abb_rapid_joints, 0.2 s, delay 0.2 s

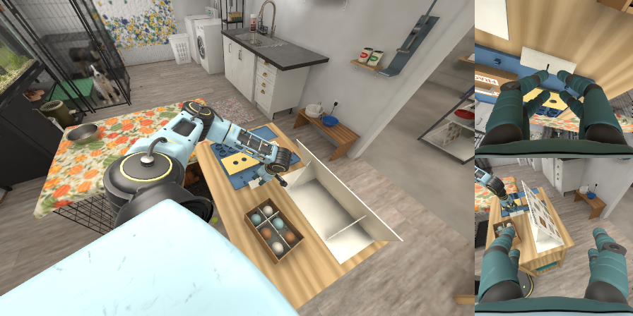R joints 12 41 23 113 -87 90 -127, 477 -286 392, 47 73 -49, 84 -55 -2, 112, tips 19 -66 131, 19 66 131, -19 66 131, -19 -66 131. L joints 70 54 -101 99 56 -80 62, 453 323 86, 7 35 -93, -99 -9 -11, 11, tips 18 12 132, 19 -15 131, -19 -13 131, -19 17 131. Torso joints 848. Base. Head 52 49. Camera 102 61 705, 41 52 -75, 78 -62 0
T_ROB_R: MoveAbsJ [11.7,41.0,22.6,112.9,-86.9,90.3,-127.2], vmax, fine, tool0;
T_ROB_R: g_MoveTo 111.7;
T_ROB_R: Set_thumb [18.6,-65.9,131.2];
T_ROB_R: Set_index [18.6,65.7,131.2];
T_ROB_R: Set_middle [-18.6,65.7,131.2];
T_ROB_R: Set_ring [-18.6,-65.7,131.2];
T_ROB_L: MoveAbsJ [69.7,53.5,-101.2,99.3,55.7,-79.6,62.2], vmax, fine, tool0;
T_ROB_L: g_MoveTo 11.3;
T_ROB_L: Set_thumb [18.5,12.1,131.5];
T_ROB_L: Set_index [18.6,-15.3,131.5];
T_ROB_L: Set_middle [-18.6,-13.4,131.3];
T_ROB_L: Set_ring [-18.6,17.0,131.3];
Set_torso [847.9];
Set_base [0.0,0.0,0.0];
Set_head [51.5,48.8];

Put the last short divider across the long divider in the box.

T_ROB_L: MoveAbsJ [69.7,50.6,-103.9,91.9,53.7,-77.3,46.0], vmax, fine, tool0;
T_ROB_L: g_MoveTo 11.0;
T_ROB_L: Set_thumb [18.4,12.1,131.5];
T_ROB_L: Set_index [18.6,-14.7,131.5];
T_ROB_L: Set_middle [-18.6,-13.5,131.3];
T_ROB_L: Set_ring [-18.6,17.7,131.0];
